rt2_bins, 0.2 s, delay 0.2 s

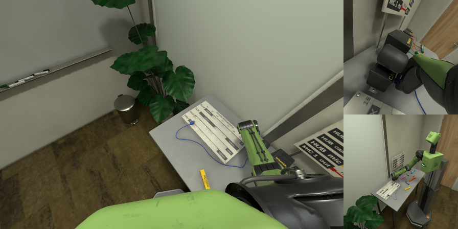R 296 -495 36, -1 -9 -100, -89 -46 5, 11, tips 15 33 124, 23 60 125, 6 59 125, -10 43 56. Base. Head -9 57. Camera 119 -9 845, 53 -8 -84, -15 -99 0

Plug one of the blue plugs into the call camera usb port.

0 130 128 127 128 128 128 255 128 128 128 128 128 128 128 128 128 128 128 128 128 128 128 128 128
